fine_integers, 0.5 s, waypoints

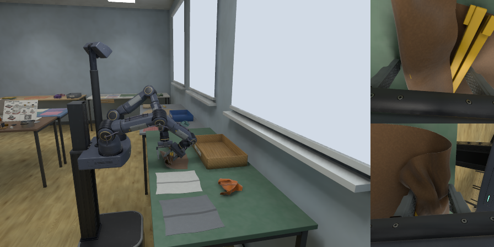R 449 -116 41, -73 14 -67, -68 -1 73, 51. L 443 -33 18, 4 -29 -96, 100 1 4, 110. Base. Camera 312 -1622 688, 17 95 -25, 99 -17 0
44882,-11644,4053,17259,-18221,-9022,5106,44279,-3273,1756,20447,20418,-2599,11000,0,0,0

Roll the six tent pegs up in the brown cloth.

44070,-11731,3817,18845,-19496,-7555,4655,43293,-3337,1730,20441,20425,-2606,11000,-1,-4,-2
